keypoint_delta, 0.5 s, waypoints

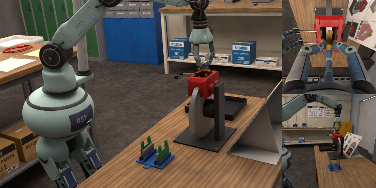R 211 412 1343, 0 100 -1, 44 -1 -90, 11, tips 0 -15 147, 13 9 147, -9 5 144. Base. Camera 749, -3 36 93, 100 10 0

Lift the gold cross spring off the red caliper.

R500498499505499492495499512t500505497i496493497m500500500 B500500500
